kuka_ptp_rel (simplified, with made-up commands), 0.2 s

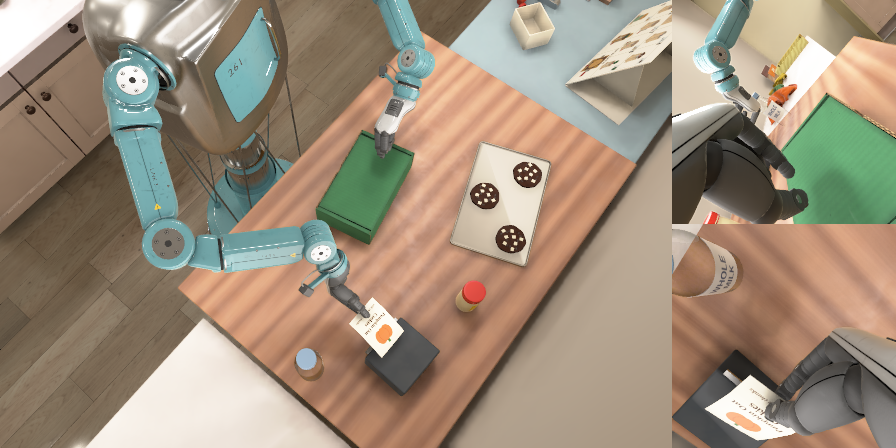R joints 63 50 -79 88 44 -62 -117, 587 -357 1045, 89 -24 -38, -36 10 -93, 0, tips 15 43 124, 17 53 125, 6 45 63. L joints 51 34 -66 87 103 -46 -70, 454 37 1031, 16 -35 -93, 7 94 -34, 6, tips 15 -32 124, 15 -62 125, 6 -44 74. Torso joints 475. Base. Camera 674 -604 2250, -18 31 -93, 89 46 -2

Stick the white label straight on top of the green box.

R: PTP_REL {A1 -0.40, A2 -0.11, A3 -0.19, A4 3.36, A5 -1.30, A6 -2.03, A7 2.47}
R: GRIP(0.6)
R: SET_thumb({thumb_x 0.7, thumb_y -3.2, thumb_z 2.0})
R: SET_index({index_x -0.4, index_y 1.1, index_z 0.6})
L: PTP_REL {A1 -0.01, A2 0.03, A3 0.00, A4 0.05, A5 -0.02, A6 0.02, A7 0.02}
L: GRIP(6.3)
